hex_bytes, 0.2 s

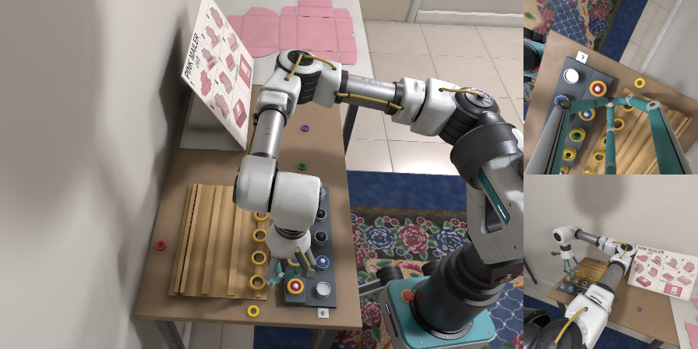R 56 843 386, -4 100 0, -99 -4 13, 9, tips 0 -12 199, 9 5 199, -9 5 199. Camera 907, 1 79 62, 100 -2 0

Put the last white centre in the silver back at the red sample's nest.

8155D27FE8177FF801FFF800800800800800800800800800
